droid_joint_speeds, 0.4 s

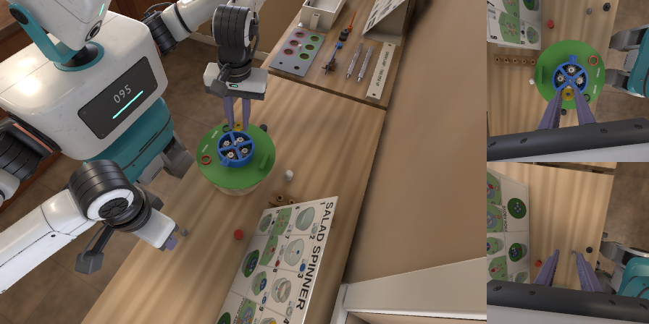R joints 111 51 -91 119 -71 97 -22, 370 -201 203, 0 -1 -100, -100 -2 0, 40. L joints 120 37 -93 111 117 -96 3, 374 128 250, 0 1 -100, -95 -32 0, 27. Torso joints 359. Base. Camera 594 -219 745, -26 44 -86, 87 49 -1

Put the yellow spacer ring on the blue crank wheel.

[0.00, 0.00, 0.00, 0.00, 0.00, 0.00, 0.00, 0.69, -0.03, -0.09, 0.00, 0.03, -0.02, 0.06, 0.11, 1.00, -0.001, 0.000, 0.000, 0.000]
